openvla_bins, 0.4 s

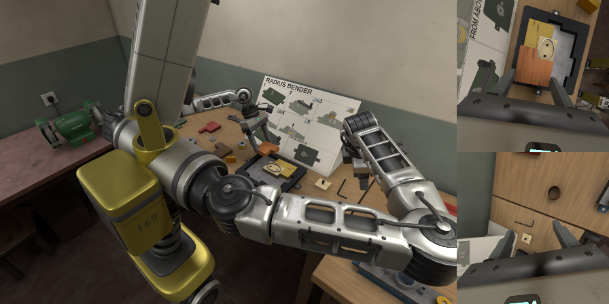R 385 60 722, 41 57 72, -18 82 -55, 78. L 135 -35 1013, 36 87 33, -68 49 -55, 70. Base. Camera 702, -6 -78 -62

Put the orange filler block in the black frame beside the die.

128 128 128 128 128 128 181 130 144 141 127 129 129 132 128 128 128
